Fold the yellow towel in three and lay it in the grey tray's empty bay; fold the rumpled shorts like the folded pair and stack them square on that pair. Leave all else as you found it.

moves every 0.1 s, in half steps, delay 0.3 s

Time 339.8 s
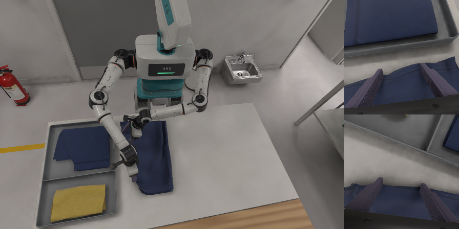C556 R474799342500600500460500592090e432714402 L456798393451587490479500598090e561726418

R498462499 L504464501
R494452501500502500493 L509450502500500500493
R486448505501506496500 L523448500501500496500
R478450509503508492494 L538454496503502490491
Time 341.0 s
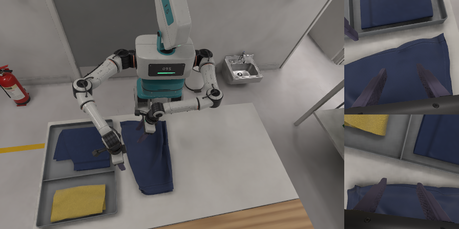C556 R461778352510599501473501596072e411704412 L484778390464593494482500598072e579711417

R526500568503510492500 L578500489503502487500
R535500572503508492500 L578500489503502487500
R541500572503508492500 L573502490503502490500
R541500564503508492500 L563502490502502491500
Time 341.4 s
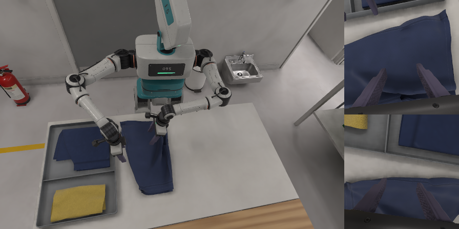C556 R464778364516599502481501598069e402704418 L501778388472596495484500599069e589709419

R532500547 L545500494500502493500
R519500527502502497500 L527500498
R507500513 L511500498501500498500
hold
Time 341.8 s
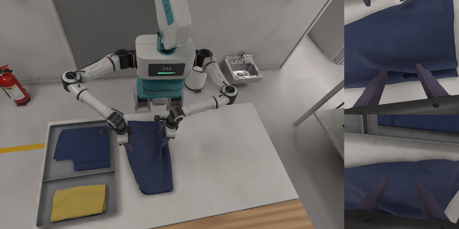C556 R472778378520598502486501599069e398705421 L515778386478598497485500599069e596708422

hold
hold
R501508498 L500506500
R503518500e501500498 L498516499
